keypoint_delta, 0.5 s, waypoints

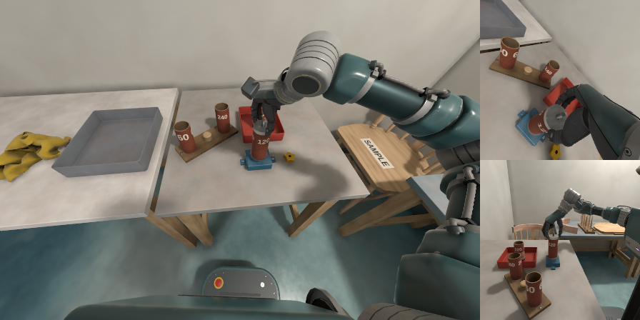R 66 310 370, 0 100 0, -36 0 93, 50, tips 15 11 124, 24 76 126, 7 77 125, -10 42 56, -22 42 51. Base. Camera 489, 0 79 61, 100 0 0

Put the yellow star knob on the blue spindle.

R504463500507500479492500518t500493500i500514500m500513500r500497505l501498507 B500500500
